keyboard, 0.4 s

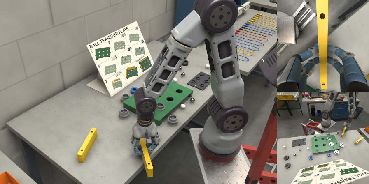R 32 853 785, 1 100 0, -98 1 -21, 13, tips 19 -14 146, 18 15 146, -18 15 146, -18 -14 146. Base. Camera 892, 1 58 81, 100 -1 0

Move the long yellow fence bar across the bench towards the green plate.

> f3 x13
